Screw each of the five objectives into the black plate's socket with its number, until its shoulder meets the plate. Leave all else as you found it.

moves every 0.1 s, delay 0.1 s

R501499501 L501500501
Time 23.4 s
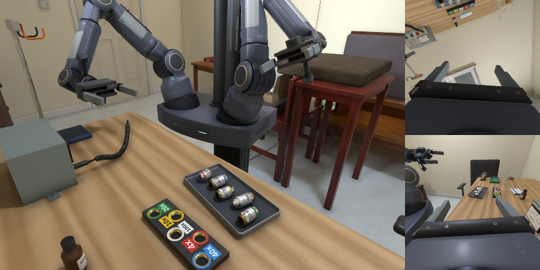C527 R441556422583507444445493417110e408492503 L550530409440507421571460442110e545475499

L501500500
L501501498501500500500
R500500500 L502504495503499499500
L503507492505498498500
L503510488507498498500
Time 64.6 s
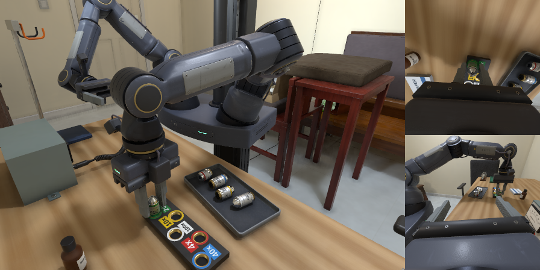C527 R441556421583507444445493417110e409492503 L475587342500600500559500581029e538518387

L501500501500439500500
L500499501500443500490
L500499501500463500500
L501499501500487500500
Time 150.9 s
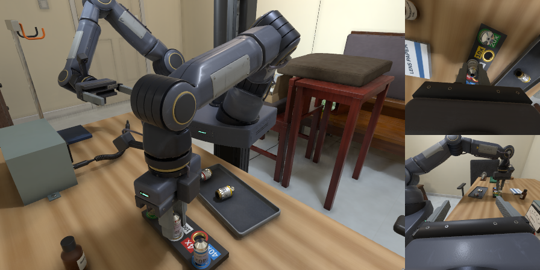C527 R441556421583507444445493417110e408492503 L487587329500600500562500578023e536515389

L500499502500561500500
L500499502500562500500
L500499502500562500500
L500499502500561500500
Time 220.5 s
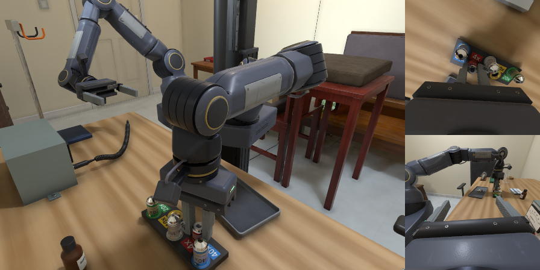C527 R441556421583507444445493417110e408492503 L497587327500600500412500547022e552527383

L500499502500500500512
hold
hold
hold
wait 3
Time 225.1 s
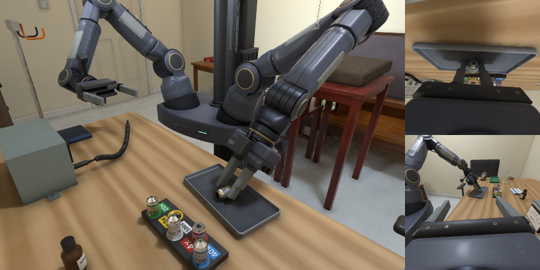C527 R441556421583507444444493417110e408492503 L511589357445578470549500413031e596504417

hold
hold
L500499501500500500469
hold
hold
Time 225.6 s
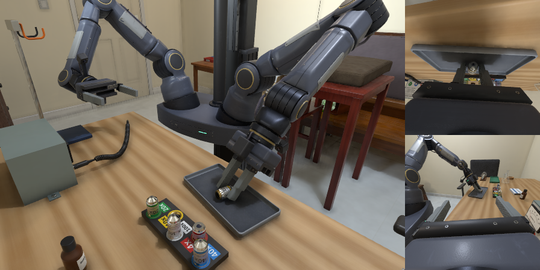C527 R441556421583507444445493417110e408492503 L511590357445578470549501413028e596504417

hold
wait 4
L500496501
L500491501499500500500
L499486500496503498500
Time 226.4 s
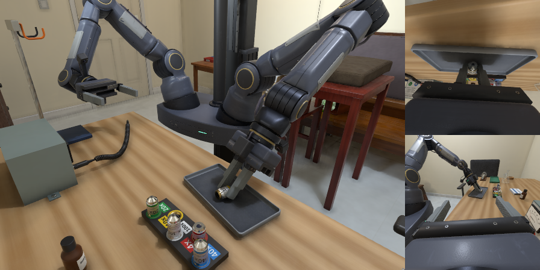C527 R441556421583507444445493417110e408492503 L511589357445578470549501413022e596504417

L497482500493506496500
L493480499487512491500
L490482499480519485500
L486485498474525480500
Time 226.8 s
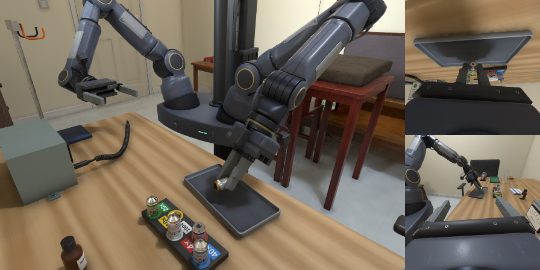C527 R441556421583507444445493417110e408492503 L510583356448578467540488409022e594499419

L485487498471528476500
L485488497471529474500
L484488498472530471500
L485489497474529470500
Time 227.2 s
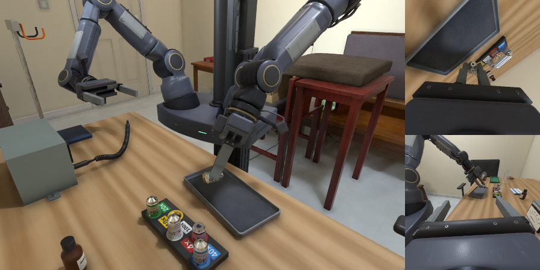C527 R441556421583507444444493417110e408492503 L504578355458578453492446417022e582489421

L484488497474530468500
L485490497476529467500
L485492497477528466500
L484495497478528464500
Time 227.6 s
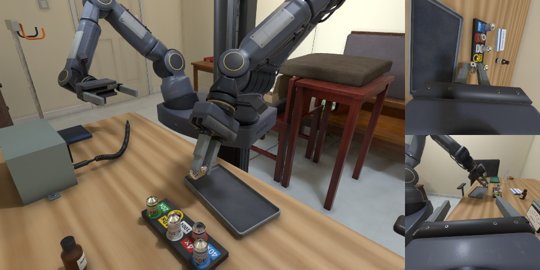C527 R441556421583507444444493417110e408492503 L497573353470574440435438456022e573487418

L485497497480526465500e480509479
L486499497482523466500e480509479
L489500498486519470500e480508483
L491500499490514478500
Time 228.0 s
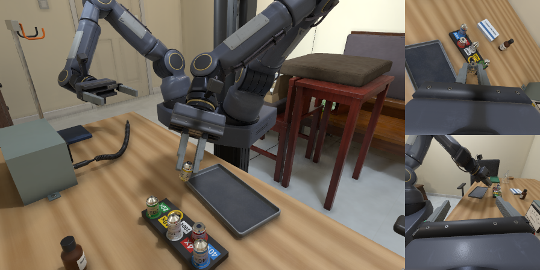C527 R441556421583507444444493417110e408492503 L491572352481567428403475502022e565490410

L495499500494508487500
L498499500497503494500
L500499500499501498500
hold
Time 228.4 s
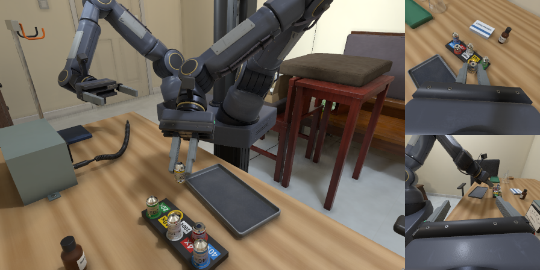C527 R441556421583507444444493417110e408492503 L488572351486563424402500518022e560491407

L501499501
hold
L500501498
L499504494
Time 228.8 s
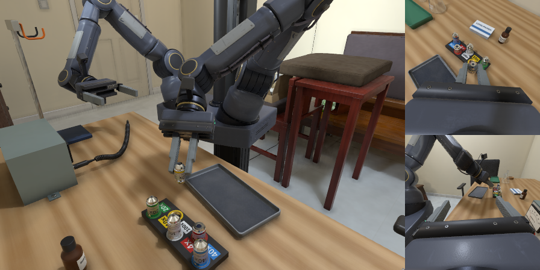C527 R441556421583507444445493417110e408492503 L488572351486563424402500518022e560491407

L498509488
L498513484
L497516481
L497517481
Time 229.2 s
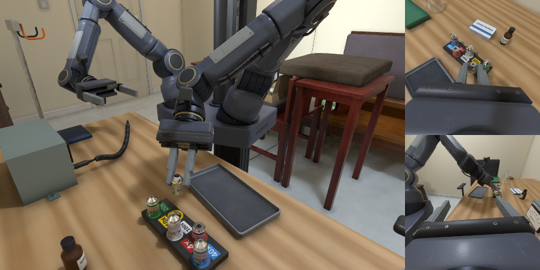C527 R441556421583507444444493417110e408492503 L487577345486563424402500518022e559494404

L498514485
L499510491
L500508497
L500506499
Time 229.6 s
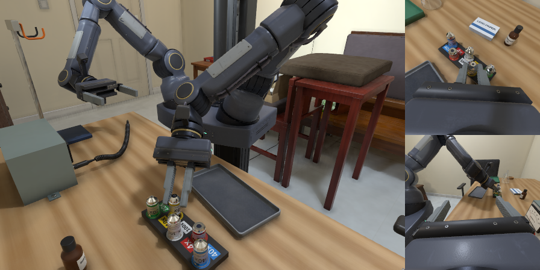C527 R441556421583507444444493417110e408492503 L486583339486563424402500518022e556500398

L500503501
L501501501
hold
hold
L501500501500500500510
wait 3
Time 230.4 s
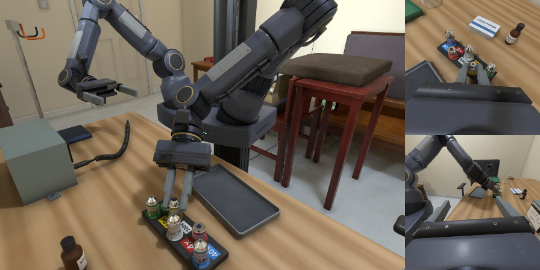C527 R441556421583507444445493417110e408492503 L486584339486563424402500518022e556501397

hold
hold
L500499500501500500500
L500499500504499501500
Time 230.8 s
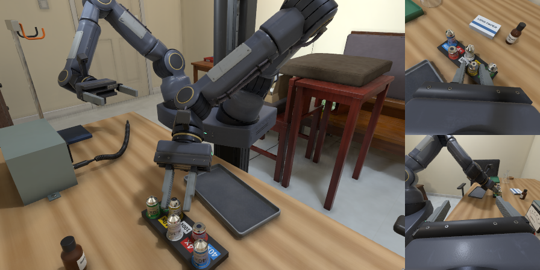C527 R441556421583507444445493417110e408492503 L486585339486563424402500518032e556501397

L500500501509497501500e502500501
L500500501515496501500
L501500501520495501500
L500499501524493501500
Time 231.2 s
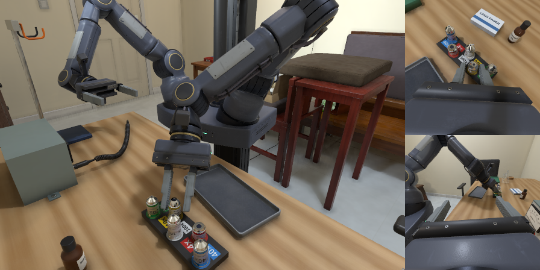C527 R441556421583507444444493417110e408492503 L486585339488572432401497514032e557501398

L500500502526491501500
L500502502527491501500
L500502502525487502500
L500501503521480503500
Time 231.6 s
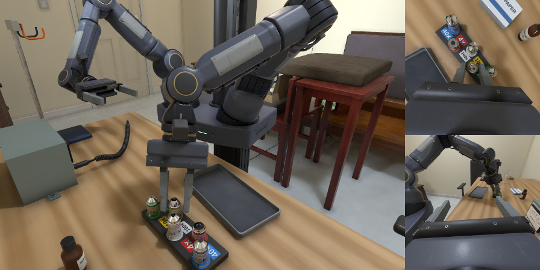C527 R441556421583507444444493417110e408492503 L486586339493592461400493500032e556505395

L500500503517471505500
L500500502512461506500
L501500501508454506500
L500499501506451505500
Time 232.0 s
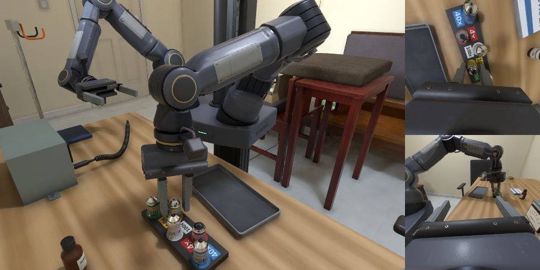C527 R441556421583507444444493417110e408492503 L486586340497599485410491458032e551510391

L501499500505449505500
L500500500505447504500
L501500501505447503500
L500499501505448503500
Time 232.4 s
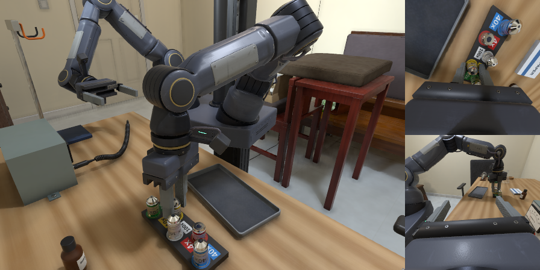C527 R441556421583507444444493417110e408492503 L486586340499600492463492407032e547510391

L500499501504450502500
L501500501504456501500
L501500501503466500500
L501499501502477500500
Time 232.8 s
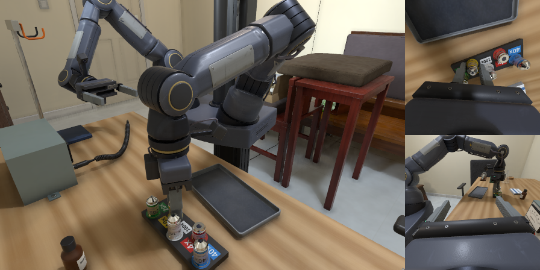C527 R441556421583507444444493417110e408492503 L486586340500600498534499406032e544509391

L500499501501488500500
L500499501500495500500
hold
hold
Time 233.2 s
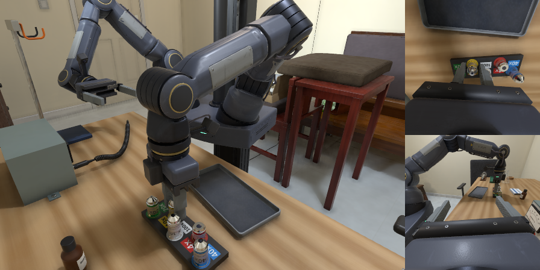C527 R441556421583507444445493417110e408492503 L486586340500600500554500416032e543509391

hold
L501499501500500500487
hold
hold
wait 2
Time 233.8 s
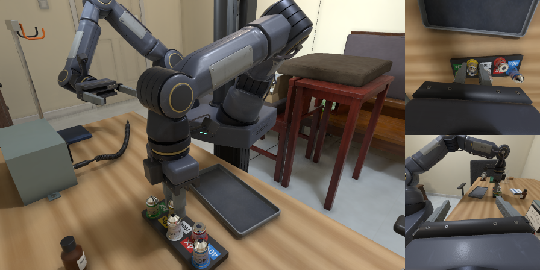C527 R441556421583507444445493417110e408492503 L486586340500600500554500416023e543509391

hold
L500499500500512500500
L500499500500533500496
L500499500499548500500
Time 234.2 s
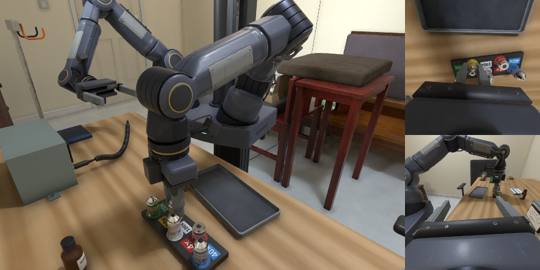C527 R441556421583507444445493417110e408492503 L486586340500600501543500410022e543510391

L500499500499553500500
L500499500500553500500
L500499501500554500500
L500499501500554500500
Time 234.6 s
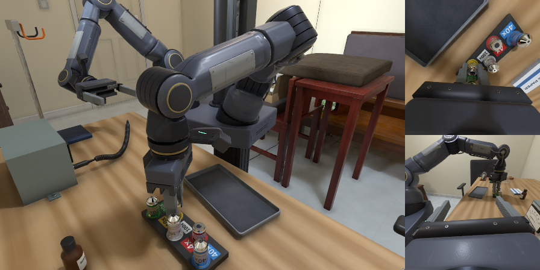C527 R441556421583507444445493417110e408492503 L486586340500600500468500405022e545513390

L500499501500553500500
L500499501500553500500
L500499501500554500500
L500499501500554500500
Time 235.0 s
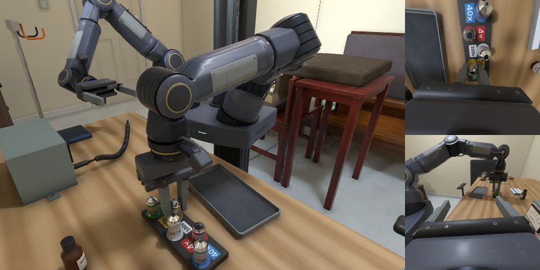C527 R441556421583507444445493417110e408492503 L486586340500600500410500456022e547516388

L500499501500553500500
L501499501500554500500
L501499501500553500500
L501499501500541500510
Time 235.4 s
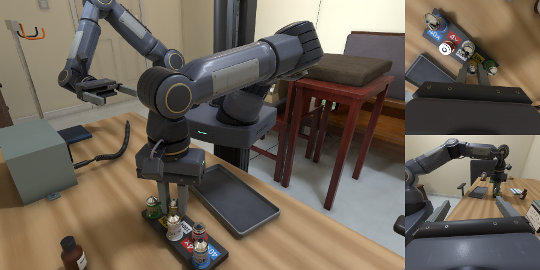C527 R441556421583507444445493417110e408492503 L486586340500600500405500533022e549519386

L501499501500520500507
hold
hold
L500499501500500500500
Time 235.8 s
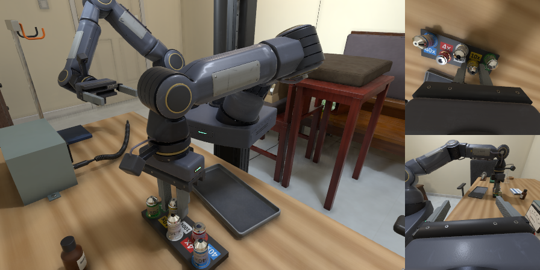C527 R441556421583507444445493417110e408492503 L486586340500600500418500557029e549521386

hold
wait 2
L500500501500475500500
L500500501500450500500
L501499501500440500500
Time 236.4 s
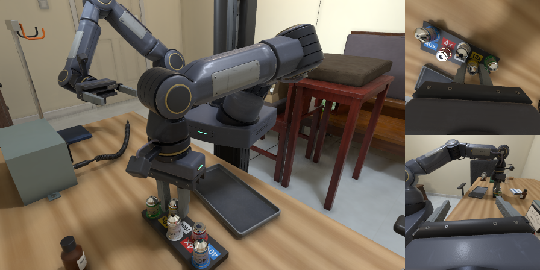C527 R441556421583507444445493417110e408492503 L486587340500600500407500537029e549520386

L501498501500439500500
L500499501500439500500
L500499500500440500500
L501499500500439500500e493489505
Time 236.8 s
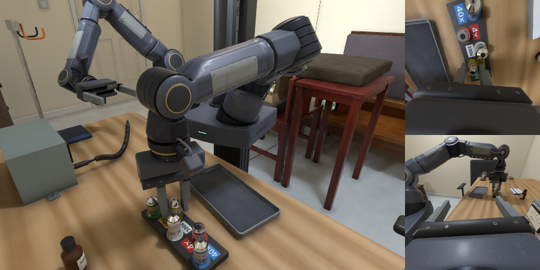C527 R441556421583507444445493417110e408492503 L486587340500600500413500451029e547517387

L500498501499441500500
L500499501499439500500
L500499501500439501500
L501499501500438501500
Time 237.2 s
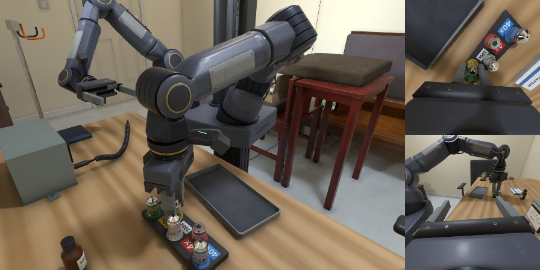C527 R441556421583507444445493417110e408492503 L486587340501600500483500402029e545512389

L500499501500440500500
L500499501500439500500
L500499501500439500500
L501499501500439500500
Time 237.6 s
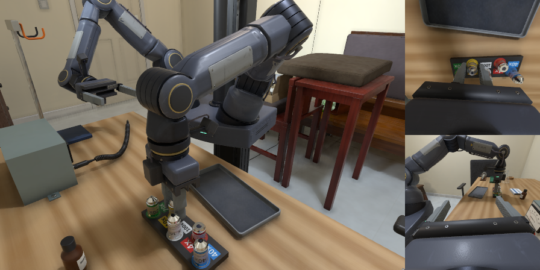C527 R441556421583507444445493417110e408492503 L486586340500600500565500424029e543509391

L500499501500440500500
L500499501500439500500
L500499501500440500500
L501499501500440500500
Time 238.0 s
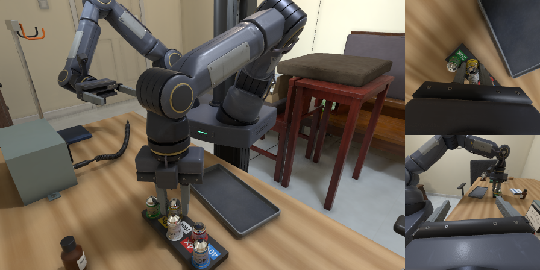C527 R441556421583507444445493417110e408492503 L486587340500600501600500503029e540507393

L501499501500440500500
L500499501500439500500e495498502
L500499501500440500500e499502499
L500499500500440500500
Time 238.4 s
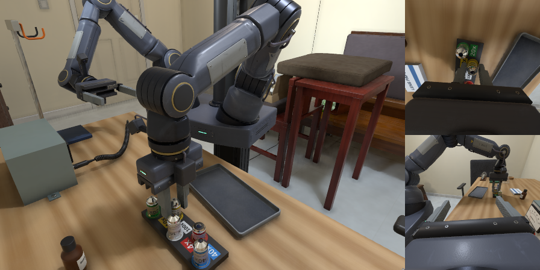C527 R441556421583507444445493417110e408492503 L486586340500600500551500586029e538504395

L501499501500440500500e500501499
L500499501500439500500
L501500501500443500490
L500499501500464500500
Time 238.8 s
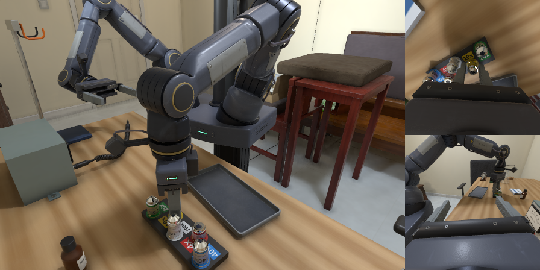C527 R441556421583507444445493417110e408492503 L486587340500600500477500597029e537504395

L500499501500487500500
hold
hold
L501499500
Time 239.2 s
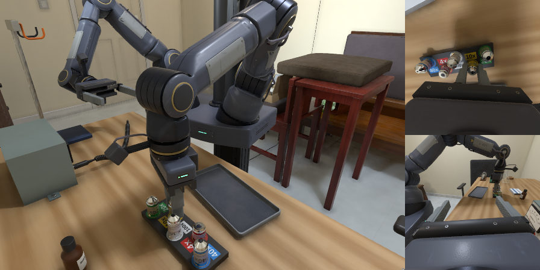C527 R441556421583507444445493417110e408492503 L486586340500600500457500590023e536503396

L501499500500505500500
L501499500500525500496
L501499501500547500500
L501499501500558500500
